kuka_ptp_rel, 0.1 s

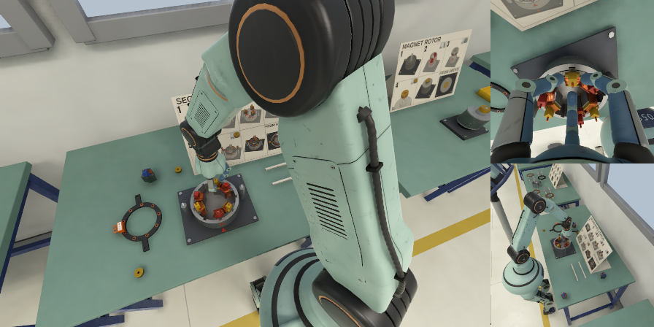R joints -24 25 118 -4 34 167, 392 173 94, 0 -1 -100, -76 -65 1, 30, tips 0 -23 146, 20 12 147, -19 11 146. Torso joints 317. Base. Camera 36 187 697, 53 -18 -83, -32 -95 0

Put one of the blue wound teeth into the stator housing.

PTP_REL {A1 0.54, A2 -1.68, A3 -0.29, A4 0.55, A5 2.09, A6 -0.81}
GRIP(29.8)
